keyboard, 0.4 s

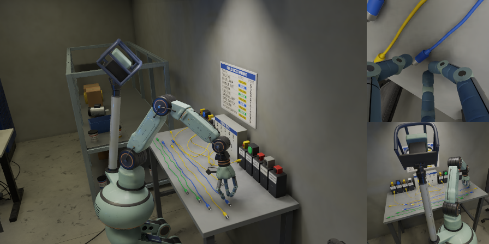R 161 892 1266, 9 97 -22, 82 5 57, 20, tips 0 -34 146, 8 5 146, -8 5 147. Base. Camera 937, -3 37 93, 100 7 0

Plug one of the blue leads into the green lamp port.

> f34 w1
